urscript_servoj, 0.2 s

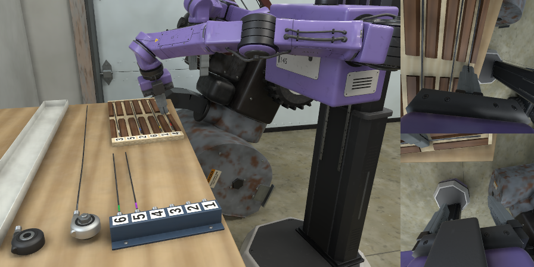R joints 164 83 31 141 68 115 -164, 326 -278 126, 0 0 -100, 0 -100 0, 94. L joints 96 -24 64 36 -16 -95 166, 481 -190 27, -26 -18 -95, -96 10 25, 2. Torso joints 645. Camera 752 815 367, -34 -86 -38, -93 37 0
servoj([2.8617, 1.4496, 0.5451, 2.4602, 1.1788, 2.0156, -2.8629]) # right
rq_move(0) # right
servoj([1.6810, -0.4120, 1.1243, 0.6225, -0.2772, -1.6572, 2.9011]) # left
rq_move(251) # left
set_torso([0.645])

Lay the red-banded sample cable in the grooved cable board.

servoj([1.6810, -0.4123, 1.1239, 0.6216, -0.2767, -1.6581, 2.9014]) # left
rq_move(255) # left
